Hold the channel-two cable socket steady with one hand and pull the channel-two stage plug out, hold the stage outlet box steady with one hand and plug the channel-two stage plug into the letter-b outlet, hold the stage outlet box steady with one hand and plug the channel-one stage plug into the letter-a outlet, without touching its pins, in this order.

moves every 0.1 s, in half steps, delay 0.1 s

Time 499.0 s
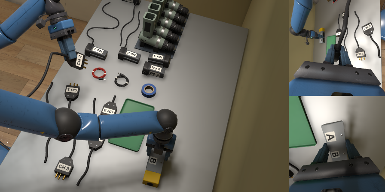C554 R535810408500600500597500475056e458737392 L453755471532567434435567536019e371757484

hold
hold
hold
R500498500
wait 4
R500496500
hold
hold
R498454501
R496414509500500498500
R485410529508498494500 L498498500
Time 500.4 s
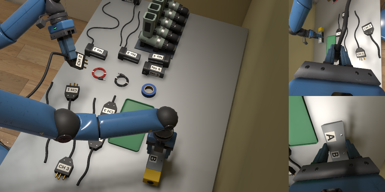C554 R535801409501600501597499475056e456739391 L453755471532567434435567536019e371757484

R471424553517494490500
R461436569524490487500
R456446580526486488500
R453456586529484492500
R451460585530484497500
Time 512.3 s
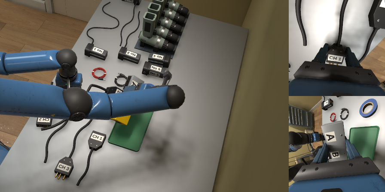C554 R508779454446567551577564498056e466723401 L448816473500600500400500506054e369760470

L500500500500500500490
L498500500500500500490
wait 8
L498456500497500497500
L499412498493502496500
L504406493484504490500
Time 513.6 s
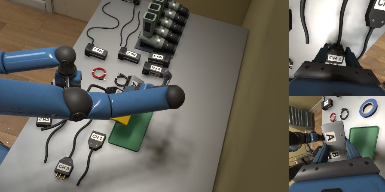C554 R508779454445567551577564498056e466723401 L448807473501600497400502506054e368760470

L507422489473506483500
L507432489470508481500
R498496500 L507438489470508481500
L509440490470508479500
R496496501503500503500 L509442490470508479500
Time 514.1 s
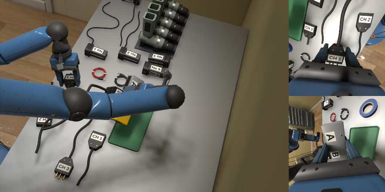C554 R508779454446567551577564498056e466723401 L450788470518594471403522510054e366761474

R481492510515502506500 L507444487470508479500
R464490520527502508500 L505446487471508477500
R455490526533502510500 L505446489471506477500
R453486526533504510500 L504446491471506477500
R453486524533504510500 L506448491471506477500
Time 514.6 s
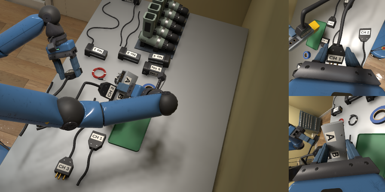C554 R500777459443549566573568512056e457736398 L452773467534576445411545507054e363762478

R455486524534504512500 L507448489470506479500
R457486525534504512500 L507448489471506477500
R458488523532504512500 L506450491471504477500
R458488523532504512500 L504454491470502479500
R458486523532506512500 L504454491471502477500
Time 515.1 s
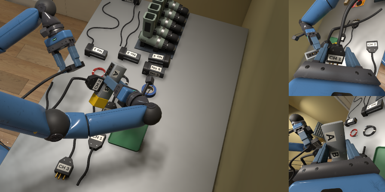C554 R488774466443520579567568531056e447746396 L454760465545549426423564495054e360763480

R458484523532506512500 L504454493469502476500
R460486519530506511500 L504454493468500478500
R475492511519504507500 L507444489470500479500
R491496502 L512438484472498479500
L523456483474496479500
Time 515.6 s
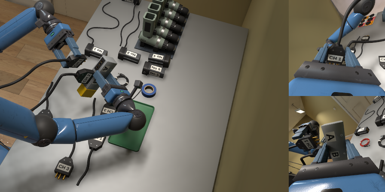C554 R480772470446500584564565542056e439752395 L457745462552516416438575476054e358763480

L531486483475496482500
L539520501482498488500
L541538518
L525528516498498500500
R498498500501500502500
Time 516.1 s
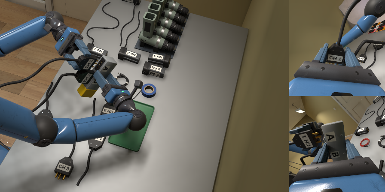C554 R480772470445500584564565541056e439752395 L466749463555500416446576465054e361762481

L498500500
hold
hold
R500498500
hold
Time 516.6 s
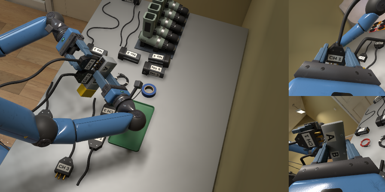C554 R480772470445499584564565542056e439752395 L466749463555500417446576465054e361762481

hold
hold
hold
hold
L504500501500502502500
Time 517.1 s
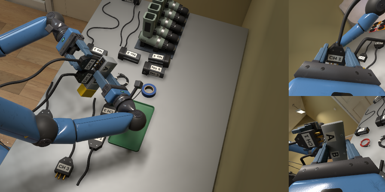C554 R480772470445499584564565542056e439752395 L466749463555500417446576465054e361762481

L508500502500504502500
L508500502
L505502503
L503504503
L503504503
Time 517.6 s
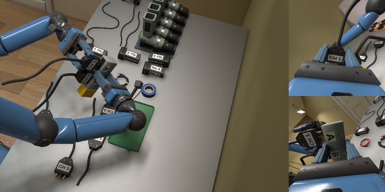C554 R480772470445499584564565542056e439752395 L468750463553501416445576465054e364761482

L503504503
R498496500502500500500 L503504503
R498496500502498499500 L505504503500500502500
R498496500 L505504503
R496494501502498500500 L505506503
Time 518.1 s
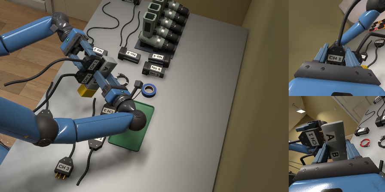C554 R480772470445500584564564542056e439752395 L469751464553501415444575465054e365760482

L503506503502498500500
hold
hold
R496496499502498500500 L500502498
R498496500500500502500 L500500498500500500500
R498496500 L499498498
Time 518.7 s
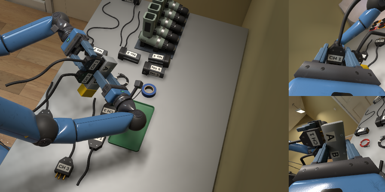C554 R480772470445499584564564542056e439752395 L470752465554501416445576465054e365760482

hold
hold
hold
L500500500498502500510
L500500500498502500504
L491492494
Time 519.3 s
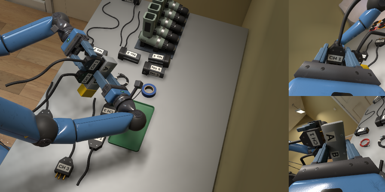C554 R480772470446500584564565542056e439752395 L470752465554500416445576465054e365760483

L479478485
L475474482500500500490
L486486490500500500484
hold
hold
